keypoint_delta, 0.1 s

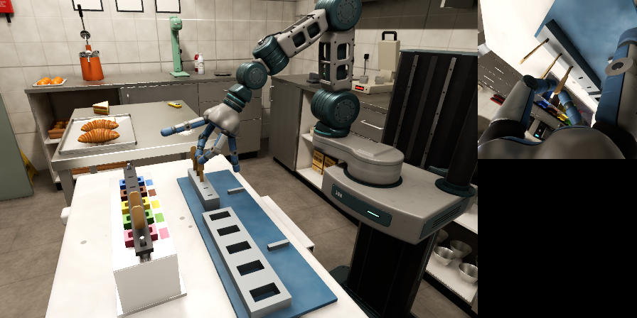R -105 322 729, -53 81 -25, 42 0 -91, 12, tips 0 -15 157, 124 0 138, 0 16 157, -124 0 139. Base. Camera 1297, 0 41 91, 100 0 0

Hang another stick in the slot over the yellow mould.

R500502500498499503502499495t500500499i500500500m500499499r499500500 B500500500
